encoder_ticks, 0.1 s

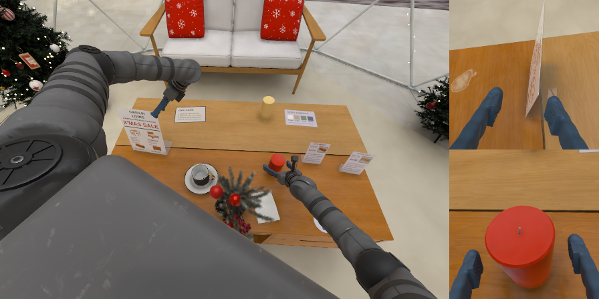R joints 36 7 -74 47 31 -12 20, 614 54 578, 57 51 -64, 67 -75 0, 110. L joints 76 56 -104 69 108 -120 164, 449 621 813, -42 52 -74, 90 34 -28, 56. Camera 80 38 1415, 47 30 -83, 53 -85 0
2456,2128,1206,2584,2403,1914,2274,110,2907,2689,860,2835,3282,679,3912,56

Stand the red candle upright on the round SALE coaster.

2487,2094,1160,2517,2440,1946,2266,110,2927,2797,864,3069,3211,700,3914,56
